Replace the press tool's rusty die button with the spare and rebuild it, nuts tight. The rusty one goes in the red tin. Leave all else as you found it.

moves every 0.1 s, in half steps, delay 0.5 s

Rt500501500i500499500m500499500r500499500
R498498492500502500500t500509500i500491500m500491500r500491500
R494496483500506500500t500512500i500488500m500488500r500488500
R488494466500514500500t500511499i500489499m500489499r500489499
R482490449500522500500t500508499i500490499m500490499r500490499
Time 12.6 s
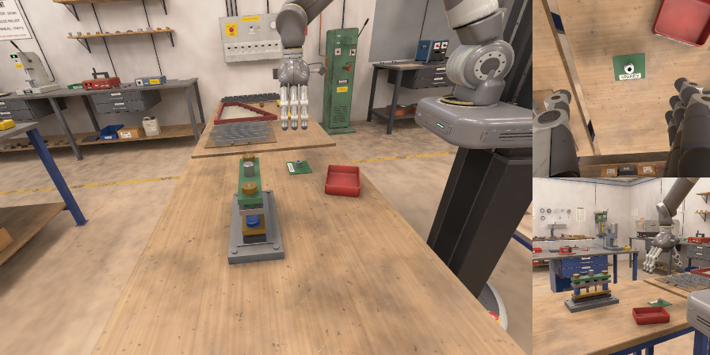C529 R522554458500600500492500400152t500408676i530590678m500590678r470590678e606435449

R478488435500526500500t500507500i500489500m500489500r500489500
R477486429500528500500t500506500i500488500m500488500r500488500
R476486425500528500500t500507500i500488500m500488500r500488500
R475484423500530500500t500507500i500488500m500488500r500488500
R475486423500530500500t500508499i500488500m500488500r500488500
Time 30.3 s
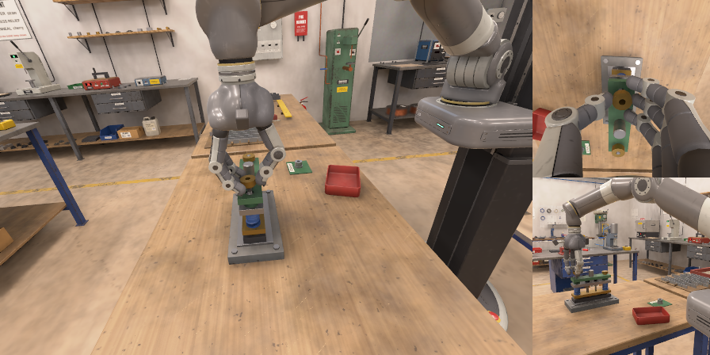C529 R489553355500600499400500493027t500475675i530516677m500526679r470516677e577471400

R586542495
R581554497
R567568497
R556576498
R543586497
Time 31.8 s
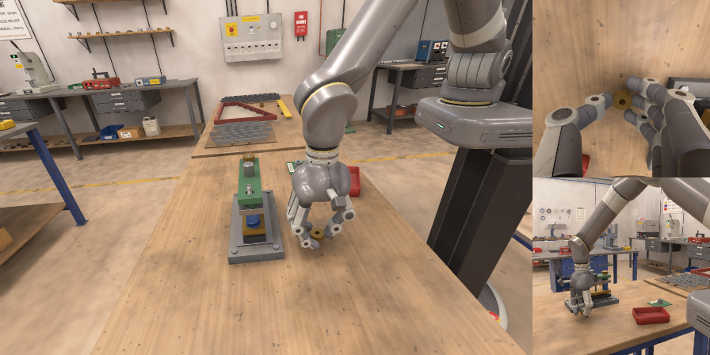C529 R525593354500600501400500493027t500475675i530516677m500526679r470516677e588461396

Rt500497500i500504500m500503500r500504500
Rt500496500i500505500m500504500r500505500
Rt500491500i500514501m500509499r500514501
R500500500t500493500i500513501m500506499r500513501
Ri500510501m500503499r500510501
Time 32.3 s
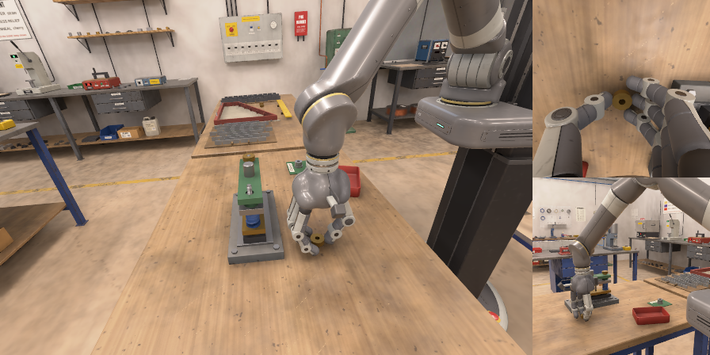C529 R525595354500600500400500493030t500474676i530516677m500527679r470516677e587462395

hold
Ri500502500m500499500r500502500
R500502500
R500504500i500501500r500501500
R500504500
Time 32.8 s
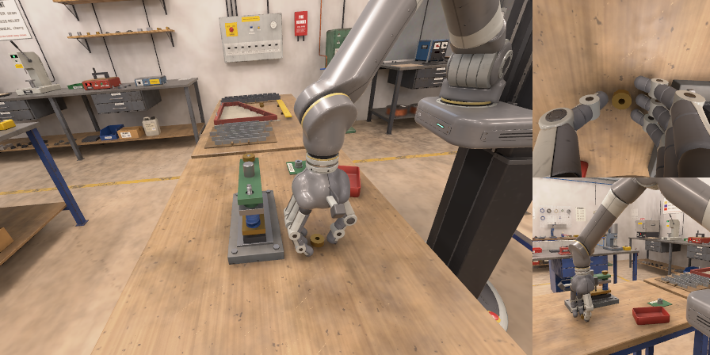C529 R525595354500600500400500493045t500466676i530531678m500534678r470531678e587462395

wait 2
R500488500
R500470500
R499440503
R496418506500504500500
R487406515500508500500
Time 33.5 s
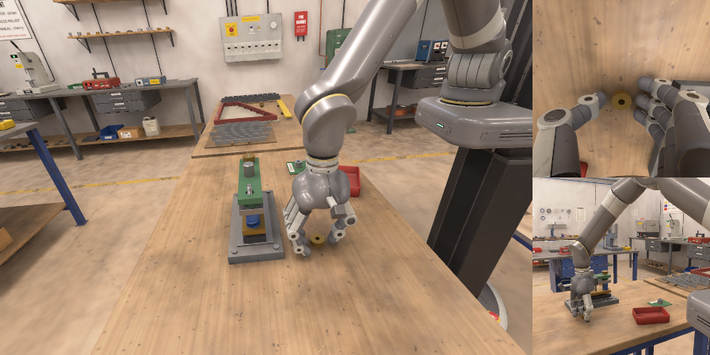C529 R525595354500600500400500493045t500465676i530533678m500533678r470533678e587462395

R480406523499512498500
R469410532499520498500
R461416543500526500500
R452424549502528499500
R448434554501530497500
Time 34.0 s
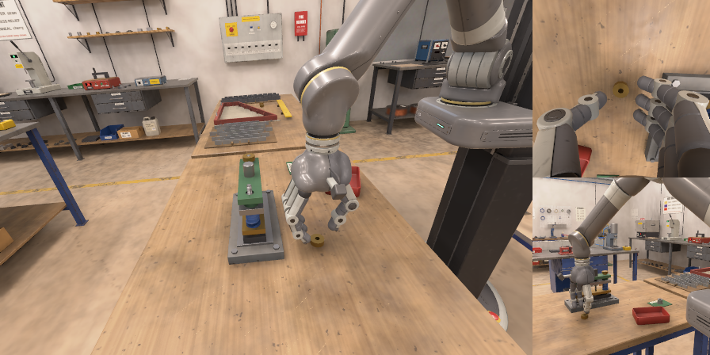C529 R524581355499600500400499495045t500465676i530533678m500533678r470533678e593454400

R443444558500534500500
R444450560500534500500
R446456559500534500500
R443464558500534500500
R444474560502536499500
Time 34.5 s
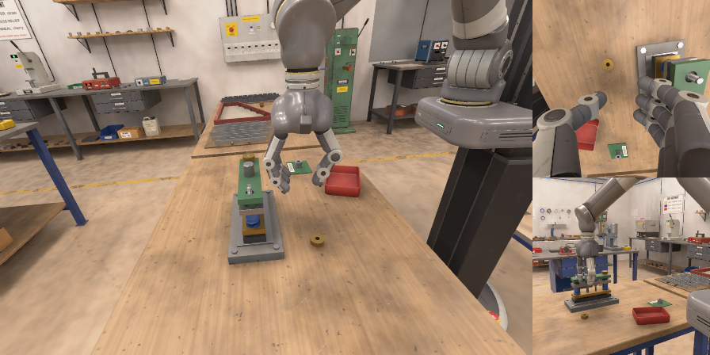C529 R513557366500600500402500517045t500465676i530533678m500533678r470533678e594449406

R446486559500534500500
R452510549500528500500
R463534540500522500500
R477554522501514502500
R492562511501506502500
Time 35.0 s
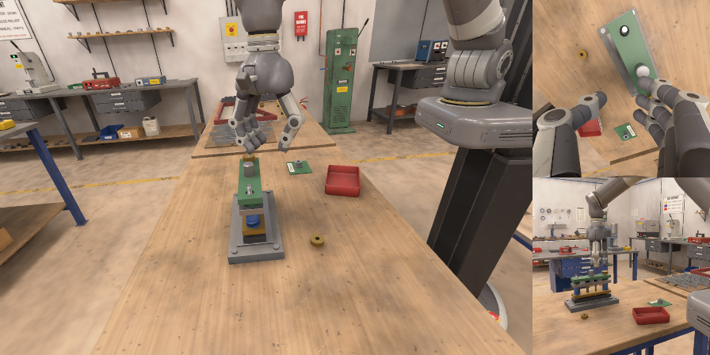C529 R497544382500600500413500549045t500465676i530533678m500533678r470533678e588452410

R499552503
R500532500
R502514499
R502504499
hold
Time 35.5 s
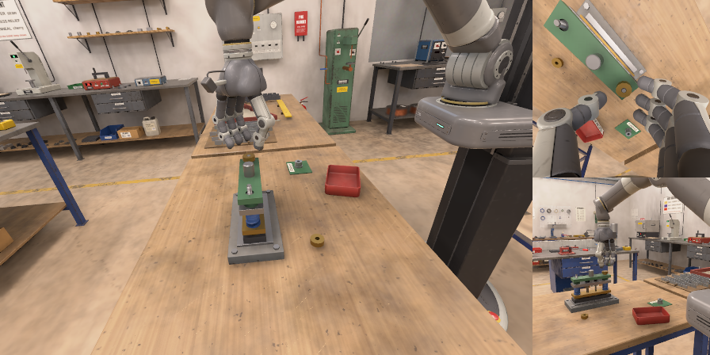C529 R487552392500600500426500567045t500465676i530533678m500533678r470533678e580460412

hold
Rt500508500i500492500m500491500r500492500
Rt500512500i500488500m500488500r500488500
Rt500512500i500488500m500487500r500488500
Ri500494500m500499499r500494500
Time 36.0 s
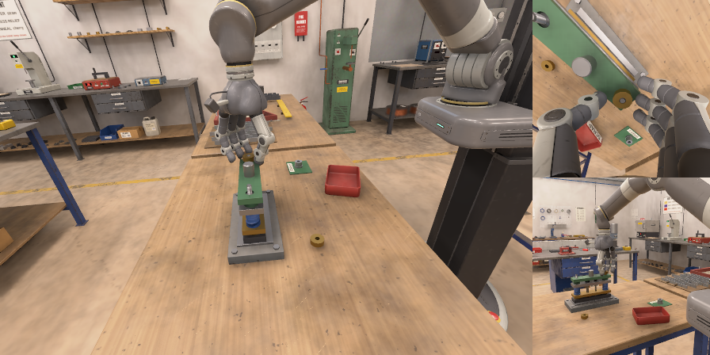C529 R487558392500600500426500567045t500465676i530533678m500533678r470533678e579461411

Rt500505498i500500499m500496498r500500499
Rt500516492i500495497m500489495r500495497
Rt500525487i500490495m500482494r500490495
Rt500525488i500490496m500481494r500490496
R499498503500476500500t500525488i500491497m500477493r500491497
R498498505500434500500t500524490
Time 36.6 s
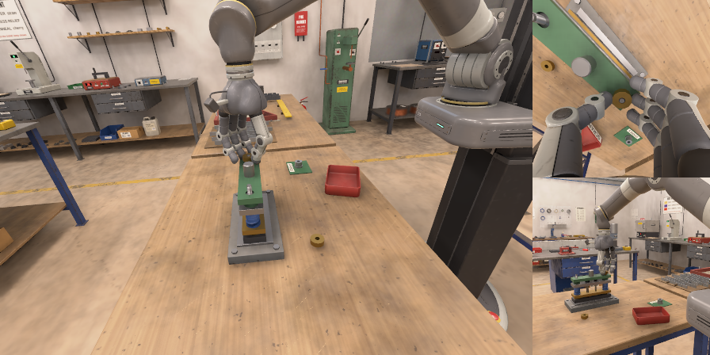C529 R487558392500600500426500567029t500475676i530521678m500527679r470521678e579461411

R498498505500406500500i500496500m500475493r500496500
R496498506500396500500
R495498504499420498500t500525489i500498500m500474492r500498500
R495498503499462498500
R495498503
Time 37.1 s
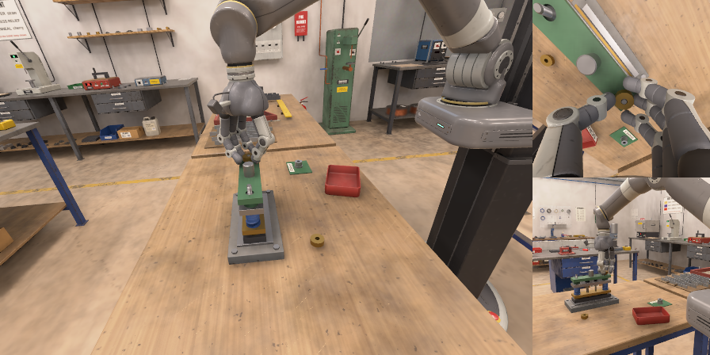C529 R487559392500600500412500548025t500479674i530509673m500528678r470509673e579460413

R495498503500498500500
hold
R498500501
hold
hold
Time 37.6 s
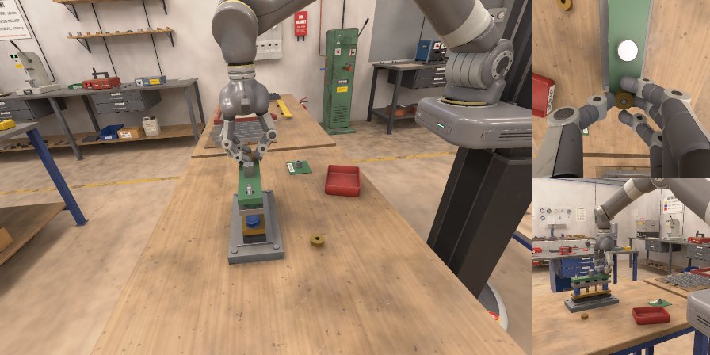C529 R488559393500600500400500493025t500479674i530507673m500528679r470507673e578460417

Ri500499500m500472492r500499500
R500500500
hold
Rt500525489i500498500m500470491r500498500
hold
R500500500500500500500
hold
